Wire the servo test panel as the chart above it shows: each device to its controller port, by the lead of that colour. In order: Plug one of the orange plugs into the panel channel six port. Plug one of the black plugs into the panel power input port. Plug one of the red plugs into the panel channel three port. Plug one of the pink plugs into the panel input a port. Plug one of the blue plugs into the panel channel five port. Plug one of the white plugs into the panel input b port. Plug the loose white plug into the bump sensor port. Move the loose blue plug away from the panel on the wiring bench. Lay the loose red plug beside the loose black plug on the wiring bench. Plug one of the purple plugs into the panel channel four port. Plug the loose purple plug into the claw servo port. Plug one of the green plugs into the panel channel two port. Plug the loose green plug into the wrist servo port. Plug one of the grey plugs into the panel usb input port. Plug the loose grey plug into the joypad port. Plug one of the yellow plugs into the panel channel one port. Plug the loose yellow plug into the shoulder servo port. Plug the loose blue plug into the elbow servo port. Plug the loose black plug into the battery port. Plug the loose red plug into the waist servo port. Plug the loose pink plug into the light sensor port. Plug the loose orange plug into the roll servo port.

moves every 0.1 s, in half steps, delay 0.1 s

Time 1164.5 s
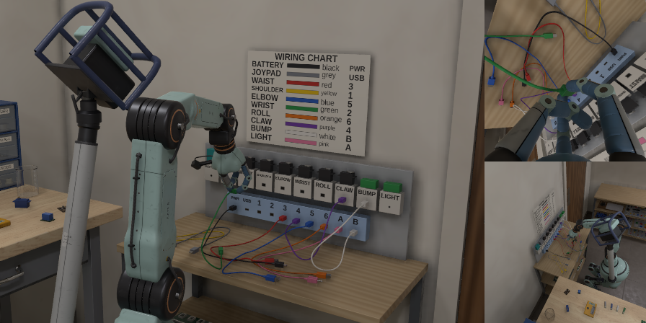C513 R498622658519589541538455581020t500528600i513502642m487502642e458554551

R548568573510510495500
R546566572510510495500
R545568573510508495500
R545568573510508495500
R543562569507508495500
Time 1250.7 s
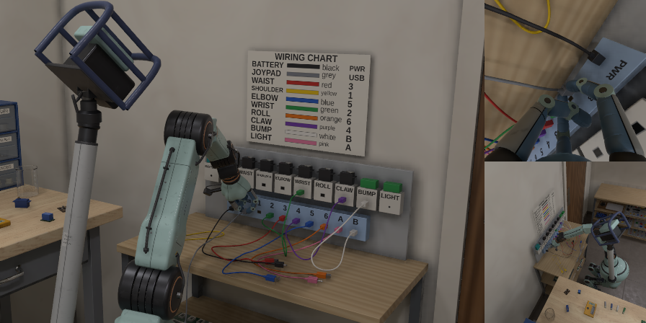C513 R502649704528583549544444570021t500528603i513502642m487502642e469567594

R493508520
R501502517
R508500512
R510500513
R510500513
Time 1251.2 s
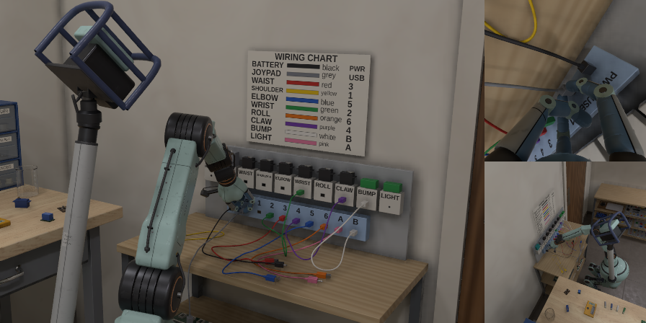C513 R501650709529581550543442569020t500528602i513501642m487501642e469569598

R508502512
R506502511
hold
hold
hold
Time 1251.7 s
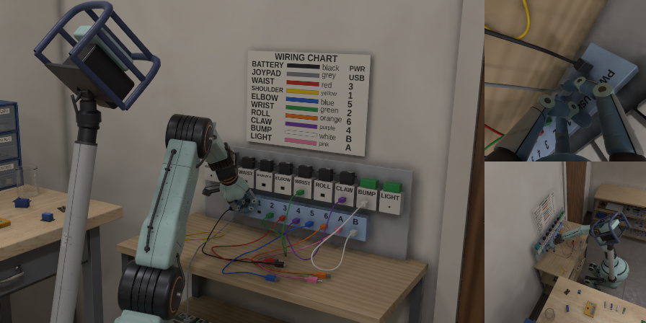C513 R502650710529581550543442569020t500528603i513499641m487498640e470569598

hold
hold
hold
R505502507505500507500
R505502507506500508500
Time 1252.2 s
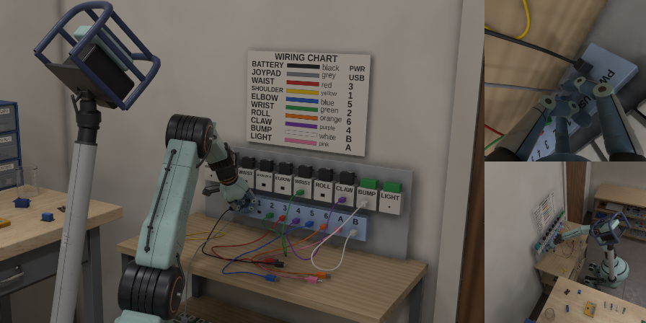C513 R502650710529581551544442568020t500528602i513499640m486498640e470569598

R503502508498498496500
R502502510492498485500
R504502511500500494500
R506504508508500507500
R506504508506500505500
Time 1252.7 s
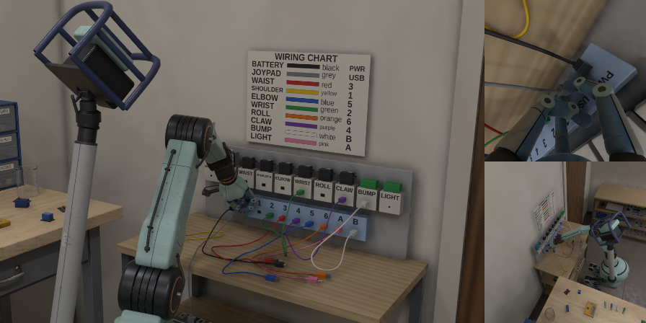C513 R502649711530580551543441568021t500528603i512498640m486497640e470569598

R505504510501500498500
R502504504498500499500
R498502499497500500500
R497502497
R498502499499500502500
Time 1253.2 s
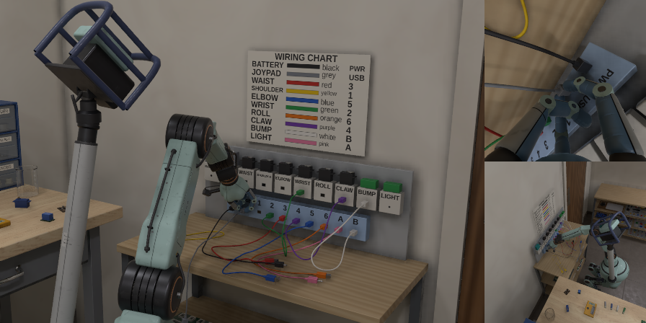C513 R502649710530581551543441568020t500528602i513499641m486498640e470569598

hold
R500500500
hold
hold
hold
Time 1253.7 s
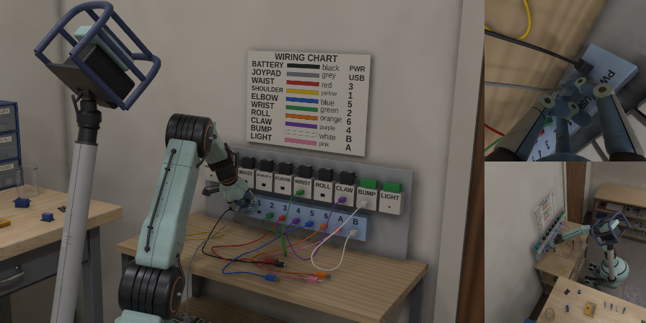C513 R502650710529581551544441568020t500528602i513500641m487500641e470569598

hold
hold
hold
hold
hold
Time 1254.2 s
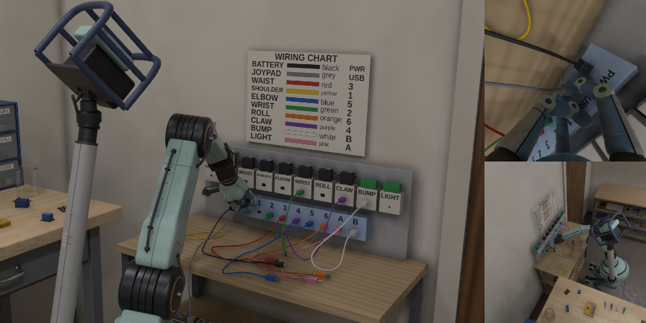C513 R502650710529581551544441568020t500528602i513500641m487500641e470569598

hold
hold
hold
R502502504502496504500
R505502507505494507500
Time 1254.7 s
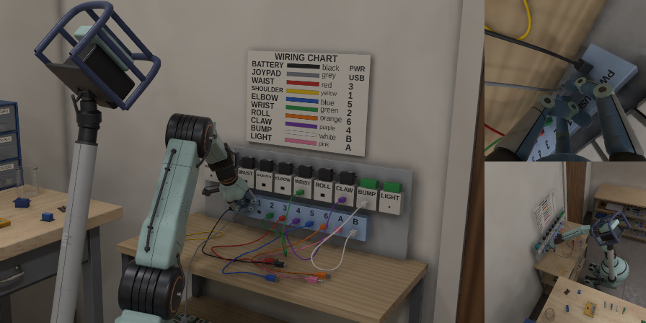C513 R502650710529581551544442568020t500528603i513500641m486500641e470569598

R505502507498498496500
R503502508492504485500
R502502510498508496500
R503502508505508510500
R508504507505502507500
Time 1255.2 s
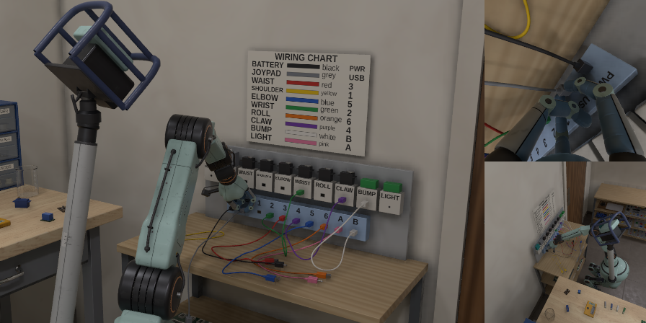C513 R502649710531581550544441568021t500528602i512499641m486498640e470569599

R505504507500496500500
hold
R505504507498498499500
hold
hold
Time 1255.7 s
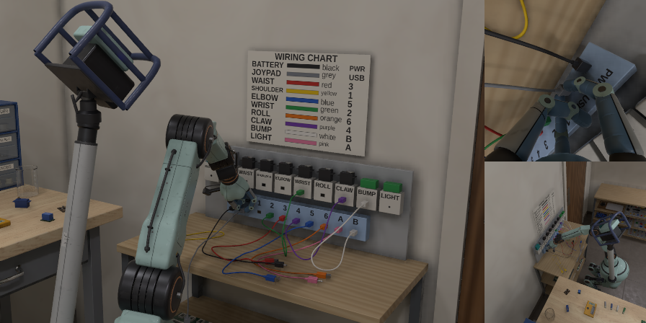C513 R502649710529581551544442568021t500528602i513498640m487497640e470570599

hold
hold
hold
hold
hold
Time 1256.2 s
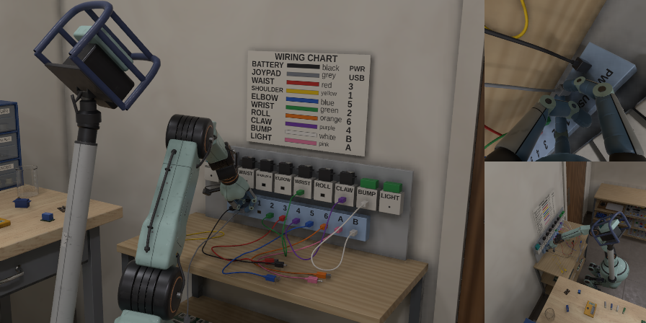C513 R502649710529581551543442569021t500528602i513498640m487497640e470570599

R502504504
R500504500
R500504500
R500504500
hold
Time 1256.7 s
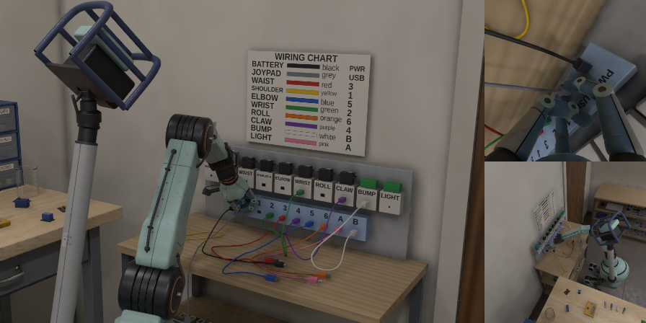C513 R502649710529581551543441568020t500528603i513499641m487498640e470569598

hold
hold
Rt500500498i507505499m493506499
Ri507506499
Rt500500499i507507499m494507499
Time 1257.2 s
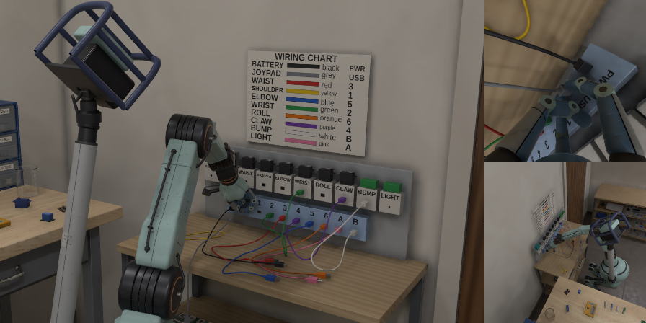C513 R502650710529581551543441568024t500528601i516502640m484502639e470569598

Ri508507499m492507499
Rt500500502i505507504m495507504
Ri500504504m500504504
Ri496501503m505501503
Ri497501503m504501503
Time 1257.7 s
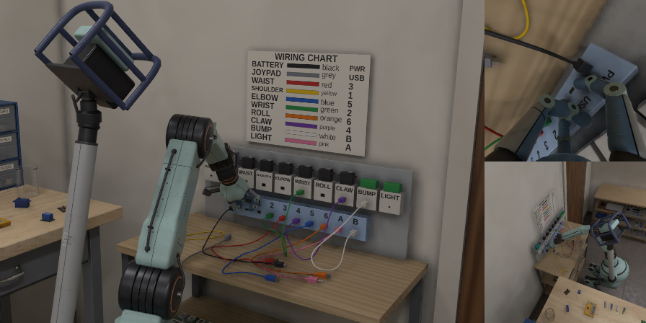C513 R502650710529581551543442569034t500528602i521510643m479510643e470569598

Ri499501503m501501503
Rm499502503
hold
hold
hold
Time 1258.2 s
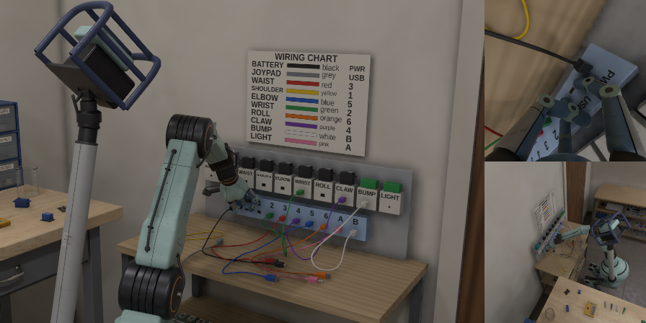C513 R502650710529581551543442569034t500528603i520511646m480511646e470569598

hold
hold
hold
hold
hold
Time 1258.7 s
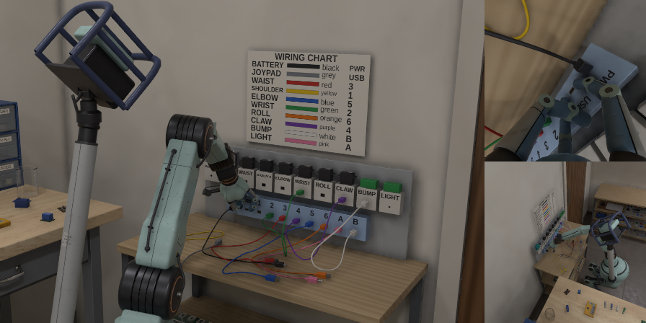C513 R502650710529581551543442569034t500528603i520511646m480511646e470569598

hold
hold
hold
hold
hold
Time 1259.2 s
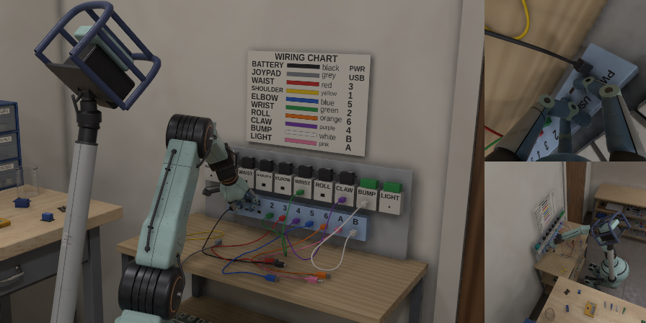C513 R502650710529581551543442569034t500528603i520511646m480511646e470569598

hold
hold
hold
hold
hold
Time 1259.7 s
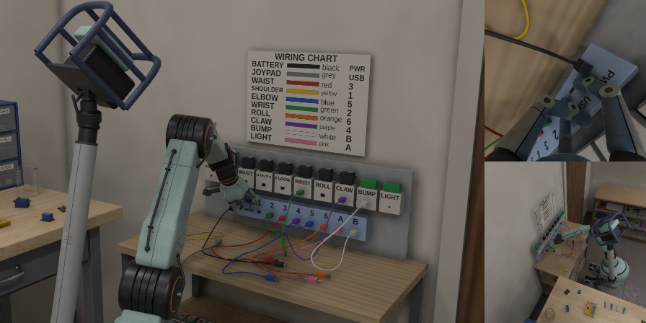C513 R502650710529581551543442569034t500528603i520511646m480511646e470569598

hold
hold
hold
hold
hold
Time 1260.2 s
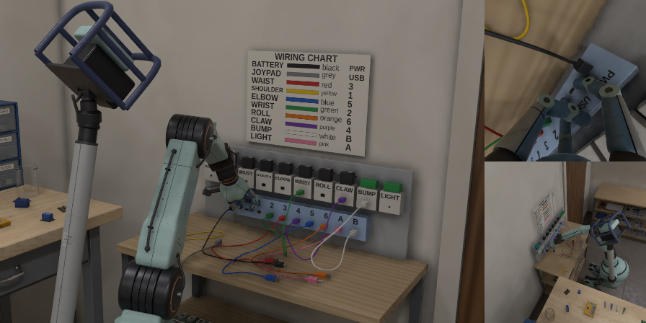C513 R502650710529581551543442569034t500528603i520511646m480511646e470569598

hold
hold
hold
hold
hold
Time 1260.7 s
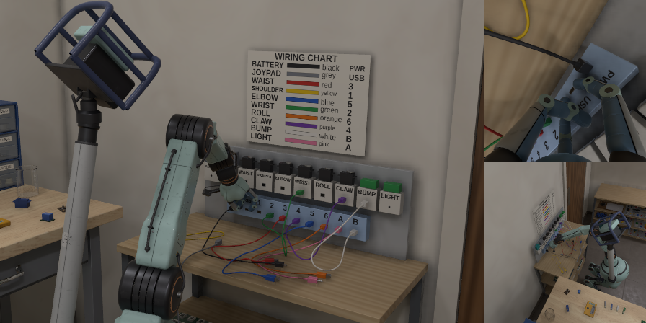C513 R502650710529581551543442569034t500528603i520511646m480511646e470569598

hold
hold
hold
hold
hold
